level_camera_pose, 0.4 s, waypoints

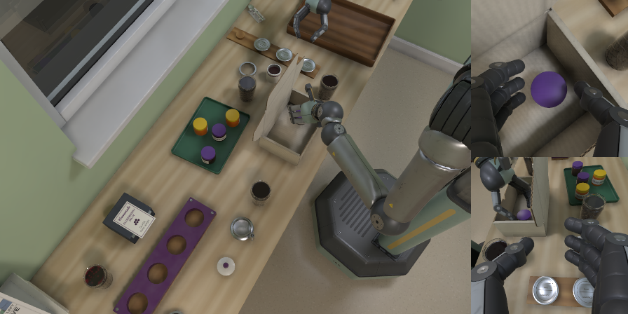R 247 1073 968, -38 50 -78, -90 1 44, 37, tips 0 -29 145, 23 26 146, 0 26 146, -23 26 146. L 243 1213 743, -19 81 55, 95 0 32, 60, tips 0 40 145, 23 -37 146, 0 -38 147, -23 -38 146. Base. Camera 1288, 0 91 42, 100 0 0
R562768492462550422410501544037t500500500i500500500m500500500r500500500 L561803436481581555595500532060t500500500i500500500m500500500r500500500 B500500500

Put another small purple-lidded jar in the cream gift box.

R562768492462550422410501544038t500500499 L554791424477581554592500539060r500499500
